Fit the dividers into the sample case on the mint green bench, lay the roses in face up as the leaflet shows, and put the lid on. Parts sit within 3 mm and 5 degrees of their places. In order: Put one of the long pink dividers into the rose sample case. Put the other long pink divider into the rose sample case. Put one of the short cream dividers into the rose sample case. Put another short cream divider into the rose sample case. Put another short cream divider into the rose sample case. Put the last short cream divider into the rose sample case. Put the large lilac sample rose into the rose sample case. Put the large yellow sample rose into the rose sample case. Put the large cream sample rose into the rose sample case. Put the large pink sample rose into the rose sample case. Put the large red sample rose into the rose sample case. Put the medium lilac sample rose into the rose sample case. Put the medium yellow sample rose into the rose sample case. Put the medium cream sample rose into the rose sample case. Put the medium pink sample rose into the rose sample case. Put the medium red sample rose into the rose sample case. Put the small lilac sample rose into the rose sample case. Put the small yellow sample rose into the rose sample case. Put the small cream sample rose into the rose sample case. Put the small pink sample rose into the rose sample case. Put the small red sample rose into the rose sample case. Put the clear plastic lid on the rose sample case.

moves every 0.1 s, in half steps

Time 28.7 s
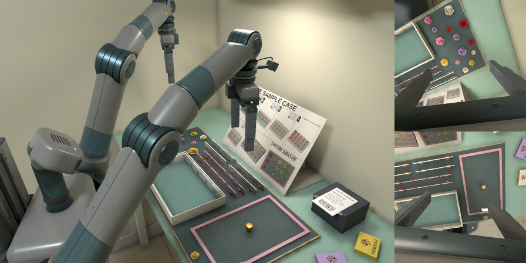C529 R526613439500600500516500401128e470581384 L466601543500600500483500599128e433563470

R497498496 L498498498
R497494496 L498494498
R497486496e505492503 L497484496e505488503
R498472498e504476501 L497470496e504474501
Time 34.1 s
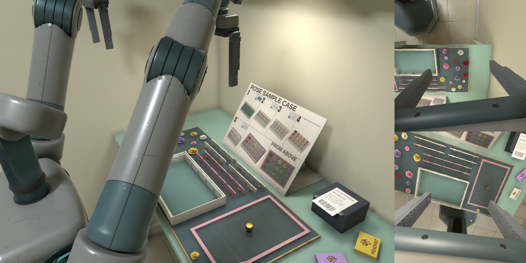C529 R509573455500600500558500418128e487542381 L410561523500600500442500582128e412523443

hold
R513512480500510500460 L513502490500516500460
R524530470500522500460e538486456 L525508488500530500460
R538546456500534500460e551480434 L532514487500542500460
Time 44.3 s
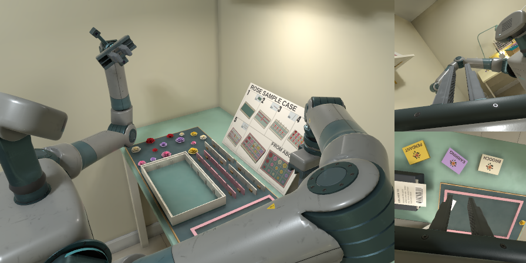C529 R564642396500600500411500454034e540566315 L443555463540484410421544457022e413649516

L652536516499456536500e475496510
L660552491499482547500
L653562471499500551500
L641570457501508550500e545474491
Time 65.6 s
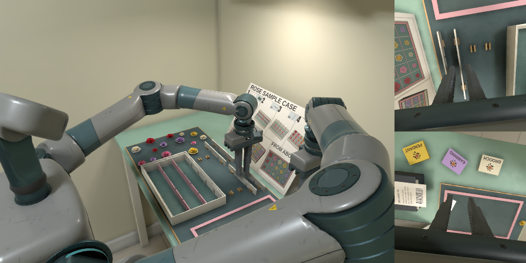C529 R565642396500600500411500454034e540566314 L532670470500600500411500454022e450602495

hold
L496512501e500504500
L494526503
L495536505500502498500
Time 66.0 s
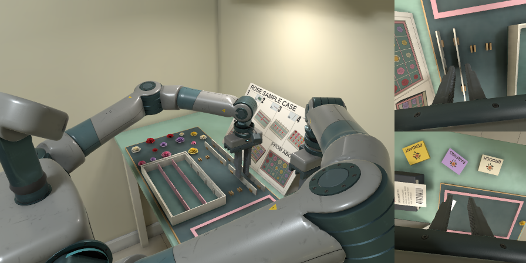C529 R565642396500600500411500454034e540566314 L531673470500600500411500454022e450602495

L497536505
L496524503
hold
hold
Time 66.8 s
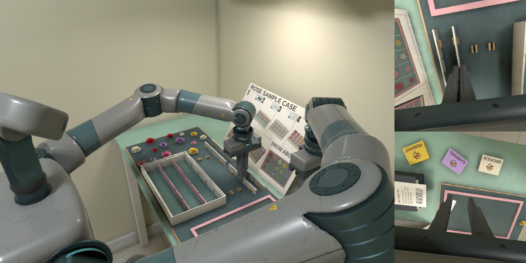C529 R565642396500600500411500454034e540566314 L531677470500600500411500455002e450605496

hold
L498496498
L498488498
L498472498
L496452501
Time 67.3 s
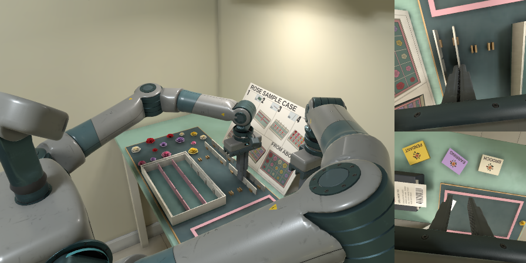C529 R565642396500600500411500454034e540566314 L531676470500600500411500455002e450604496

L494438499500490500500
L489436496500476500500
L478444489500462500500
L465458481500454500500
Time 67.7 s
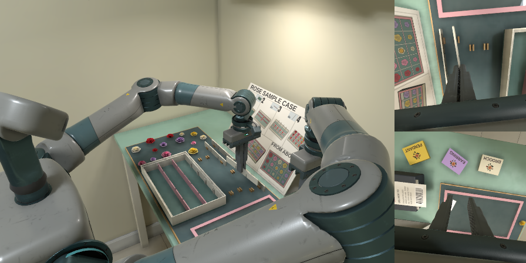C529 R565642396500600500411500454034e540566314 L531667470500600500415500448002e448598496

L454472474500452500500
L447486469500452500500
L443494468500452500500
L443498468498452502500e472480514
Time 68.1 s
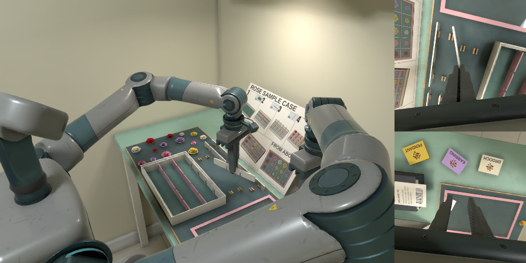C529 R565642396500600500411500454034e540566314 L522662465501600501436501423002e443594499

L443498468498452502500
L443498468498452500500
L443498468500454500500
L443498468500454500500
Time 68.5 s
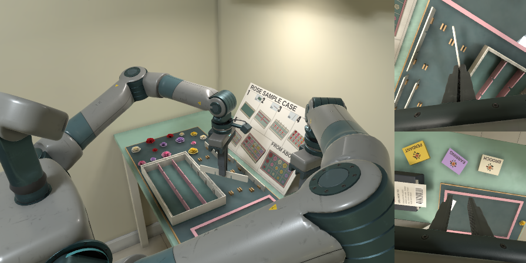C529 R565642396500600500411500454034e540566315 L512662459501600501461501408002e438590501

L443498468498452502500
L443498468498452502500
L443498468498452500500
L443498468500452500500
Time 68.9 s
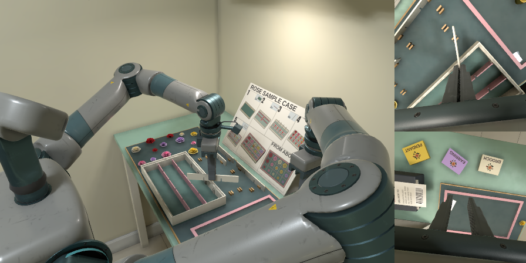C529 R565642396500600500411500454034e540566315 L504662454500600500485500401002e434587503

L443498468500452500500
L443498468500452500500
L445500468498452500500e482478501
L443500468498452502500
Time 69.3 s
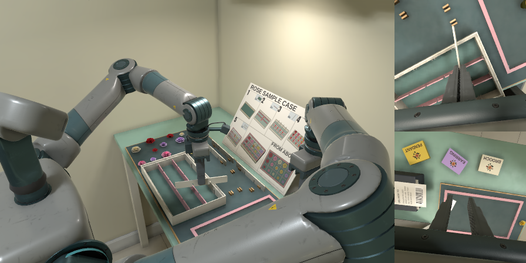C529 R565642396500600500411500454034e540566315 L493662448501600501518500402002e430583504

L447508469498454502500
L454518474500456500500
L467520483500466500500
L480514491500480500500
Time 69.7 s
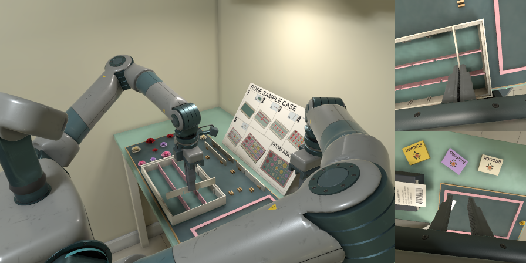C529 R565642396500600500411500454034e540566315 L485665444500600500542500409002e428580504

hold
hold
hold
L500502500
L502508500
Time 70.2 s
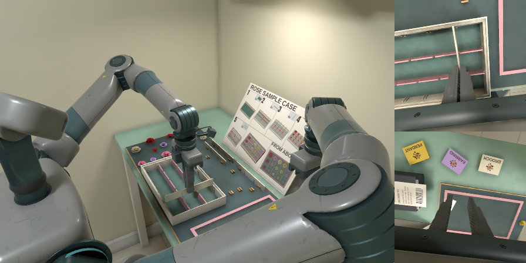C529 R565642396500600500411500454034e540566315 L484666443500600500546500411002e428580504

L502514500
L500520500
L498522500500500500500
L498526498
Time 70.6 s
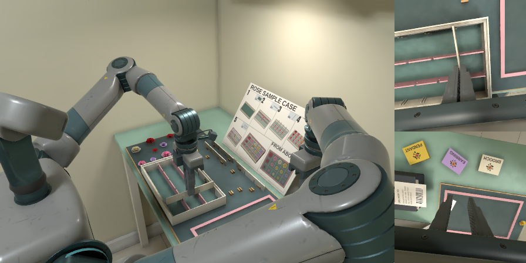C529 R565642396500600500411500454034e540566315 L485669443500600500546500411002e429582504

L498528500
L498530500
L498526500
L498522498
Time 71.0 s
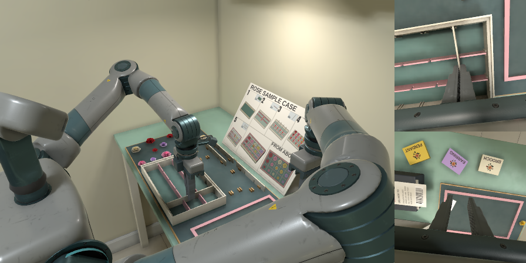C529 R565642396500600500411500454034e540566315 L485674444500600500546500411002e430585505

L498514498
hold
hold
L498502500500500500520
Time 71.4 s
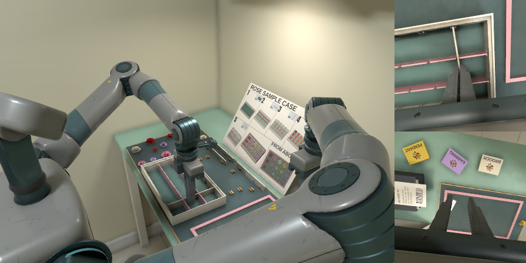C529 R565642396500600500411500454034e540566315 L485676443500600500546500411002e431586505

hold
hold
hold
L498496498
L498486498
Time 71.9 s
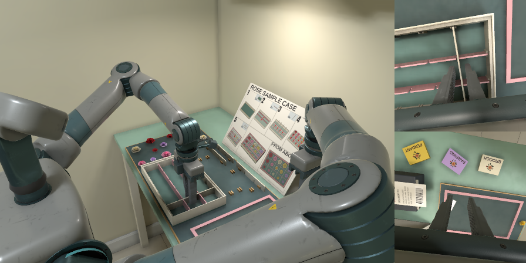C529 R565642396500600500411500454034e540566315 L485676443500600500546500411022e431586505

L498474500
L498462500e491478495
L502454502500502500500e491474493
L513452508500516500500
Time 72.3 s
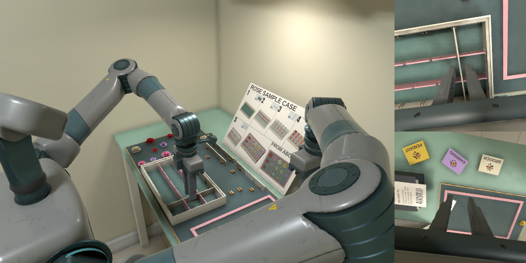C529 R565642396500600500411500454034e540566315 L485671444500600500545500411022e429583504

L529458516500532500500
L544472526500542500500
L555486530500546500500
L558494534500548500500
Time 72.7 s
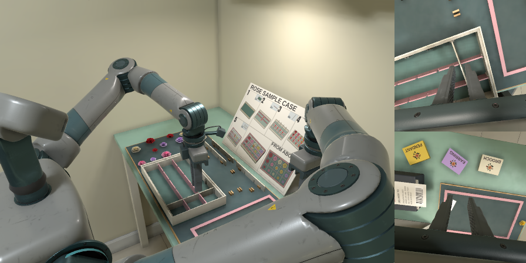C529 R565642396500600500411500454034e540566315 L492665447500600500525500403022e430583504

L560498534500548500500
L560498534500548498500
L560498536500548498500
L560500536500548498500
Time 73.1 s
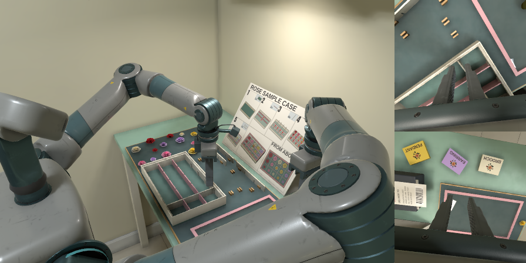C529 R565642396500600500411500454034e540566315 L502665453499600500496499400022e434588503

L560498536502548498500e530518487
L560498534502548500500
L560498534502548498500
L560498534500548498500
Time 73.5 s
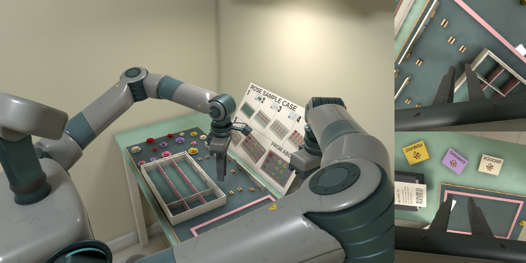C529 R565642396500600500411500454034e540566315 L513665459499600500467500405022e440591501

L560500536500548498500
L560498536500548500500
L560498534502548500500
L560498534502548498500
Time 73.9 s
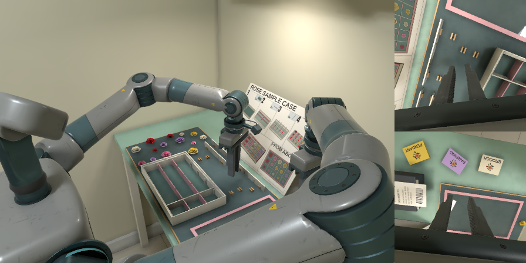C529 R565642396500600500411500454034e540566315 L524665465499600499442499419022e446595498

L560498534502548498500
L558504536500548498500
L558508534500546498500
L547520528502544498500
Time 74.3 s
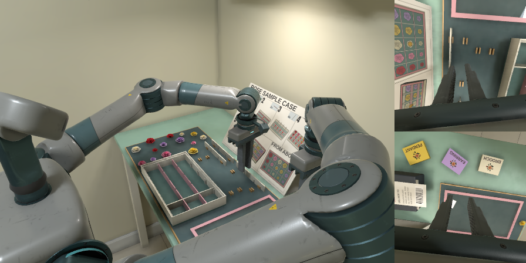C529 R565642396500600500411500454034e540566315 L535666471499600499421499439022e452599493

L533530519502540498500
L518526512502528498500
hold
hold
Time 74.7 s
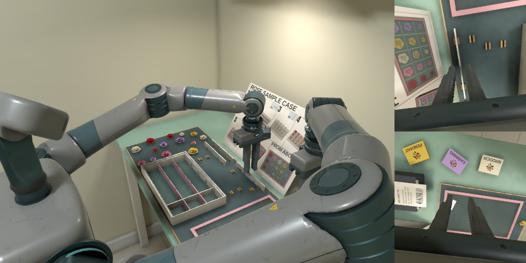C529 R565643396500600500411500454034e540566314 L540670474500600500411500454022e456603490

hold
hold
L498512500
L496526501
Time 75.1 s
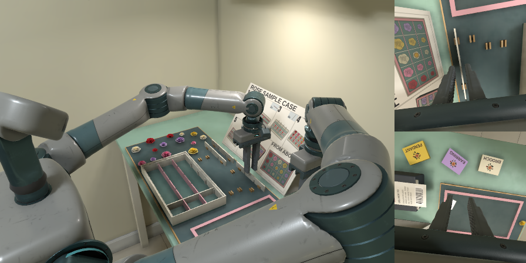C529 R565642396500600500411500454034e540566314 L540671474500600500411500455022e456603491

L494536501
L494534501
L496524501
hold
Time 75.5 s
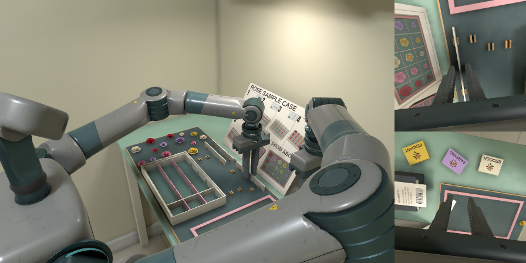C529 R565642396500600500411500454034e540566314 L539676474500600500411500455022e456606491

hold
hold
L496498501500500500478
hold
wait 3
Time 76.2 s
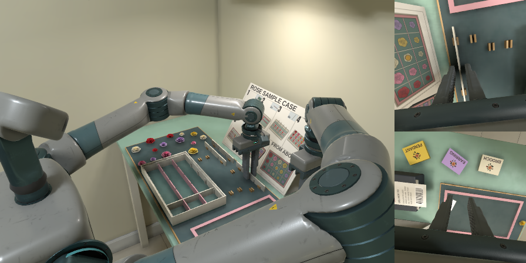C529 R565642396500600500411500454034e540566314 L539677474500600500411500455016e456606492

hold
hold
hold
L498496500
L498490500
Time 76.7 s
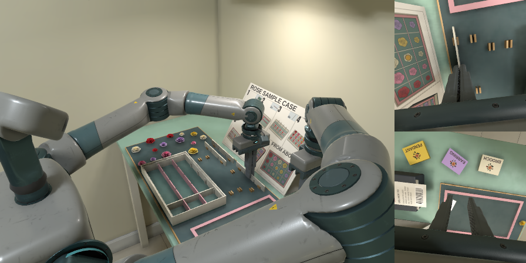C529 R565642396500600500411500454034e540566314 L539677474500600500411500455002e456606492

L498482498
L498462498
L496444499500496500500
L488432498500482500500
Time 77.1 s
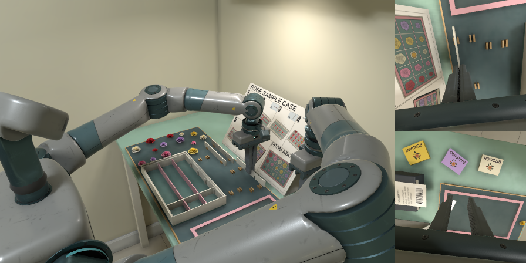C529 R565642396500600500411500454034e540566314 L539672474500600500411500454002e455604491

L477434493500468500500e488458500
L460450490500458500500
L443468484500454500500
L433482482500452500500
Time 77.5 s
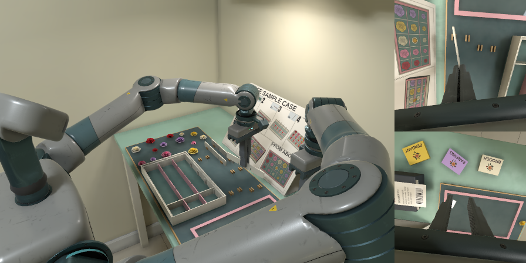C529 R565642396500600500411500454034e540566314 L533663472501600501426501433002e451596493

L426492481498452502500
L426496481498452502500
L426498481498452502500
L426498479498452500500
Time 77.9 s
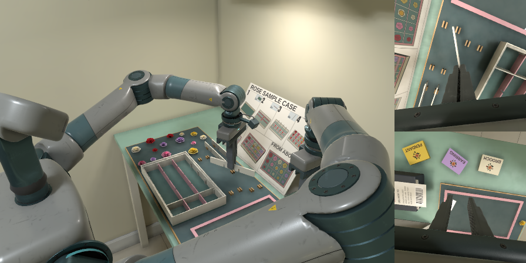C529 R565642396500600500411500454034e540566315 L520662469500600501448500414002e442593500

L426498479498452500500
L426498479498452500500
L428498478500452502500
L426500479500452502500e458480518
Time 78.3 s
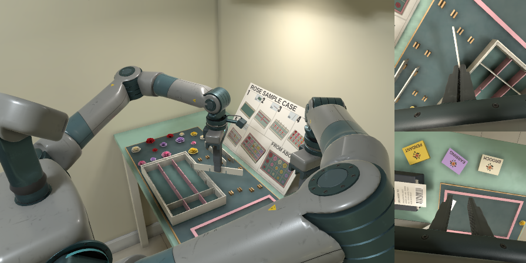C529 R565642396500600500411500454034e540566315 L508662465500600500475500403002e433591505

L428498478500452502500
L426498479498454500500
L426498481498454500500
L426498481498452500500
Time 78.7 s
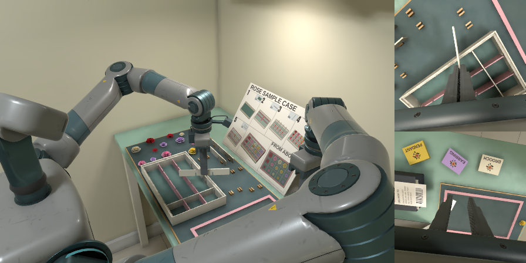C529 R565642396500600500411500454034e540566315 L495662462501600500503500400002e425587508

L428500480500452502500
L428500478500452502500
L430504478500454502500
L439512481498456500500e467490509
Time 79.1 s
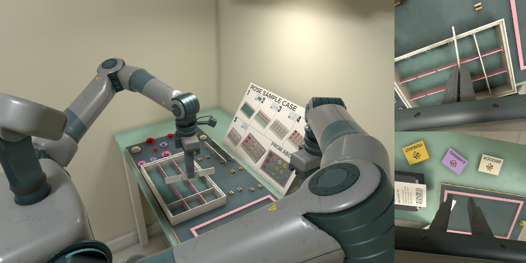C529 R565642396500600500411500454034e540566315 L485663459500600500528500404002e418584510

L449520485498460500500
L468518491498472500500
hold
L494502499
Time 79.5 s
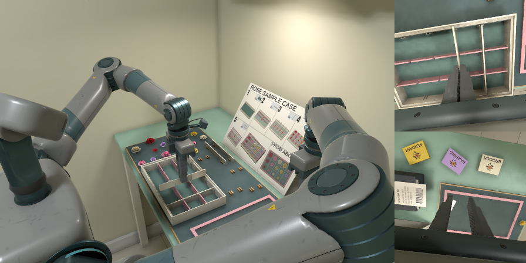C529 R565642396500600500411500454034e540566315 L478666457500600499546499411002e414584511

hold
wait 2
L500502500502500500500
L500508500
L500516498
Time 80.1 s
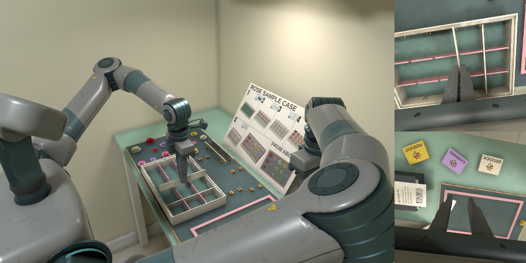C529 R565642396500600500411500454034e540566315 L478666457500600500546500411002e415584511

L498520498
L498524498
L498526498500502500500
L498528500
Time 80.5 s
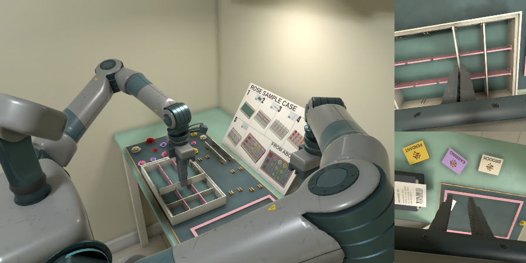C529 R565642396500600500411500454034e540566315 L478670457500600500546500411002e416586512

L500528500
L498526500
L498524500
hold
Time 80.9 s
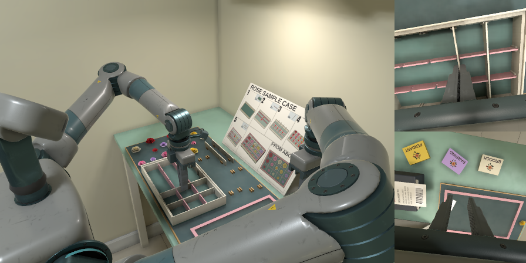C529 R565642396500600500411500454034e540566315 L478675457500600500545500411002e417589512

hold
hold
L498502500502500500520
hold
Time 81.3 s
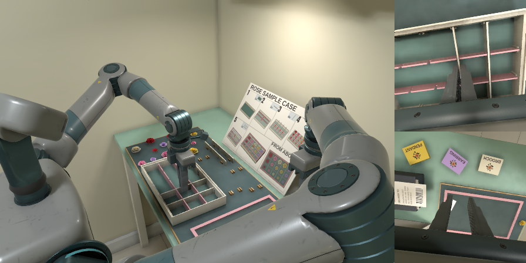C529 R565642396500600500411500454034e540566315 L478676457500600501545501411019e417589512

hold
hold
L500496498
L500486498
L500474498
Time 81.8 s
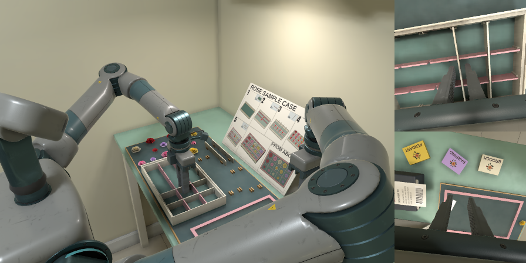C529 R565642396500600500411500454034e540566315 L478676457500600501545501411022e417589512

L498460500
L498454502500502500500
L506452515500516500500e488482498
L515458532498532500500e488490500
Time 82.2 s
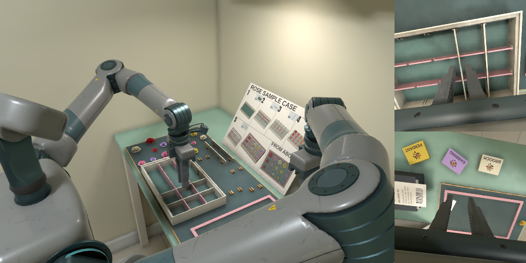C529 R565642396500600500411500454034e540566315 L479669458500600501543501410022e415586512

L525472549500542500500
L529486558500546500500
L531496562500548500500
L532498566500548500500
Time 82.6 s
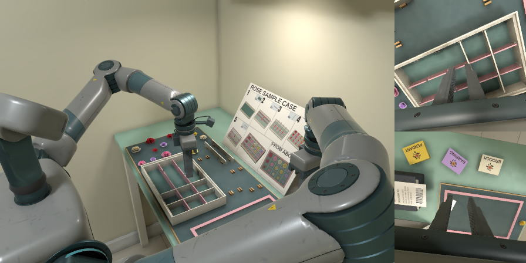C529 R565642396500600500411500454034e540566315 L484665467500600500518500402022e413587513

L532498566500548500500
L532498564500548500500
L534498564502548500500
L534498564502548500500
